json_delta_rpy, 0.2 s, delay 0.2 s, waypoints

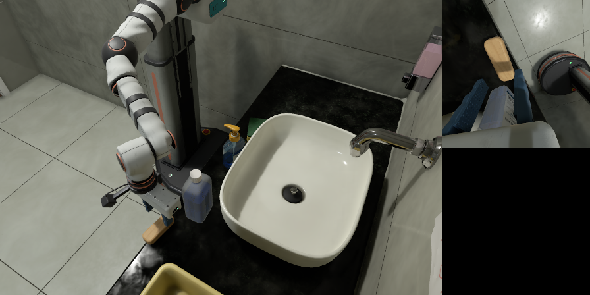R 262 -615 822, 0 0 -100, -99 15 0, 56. Camera 636 -900 1534, -33 58 -74, 87 49 0

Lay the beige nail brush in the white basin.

{"arm": {"position": {"x": 6.4, "y": -2.7, "z": -53.2}, "rotation": {"roll": 0.1, "pitch": 0.0, "yaw": 0.0}}}
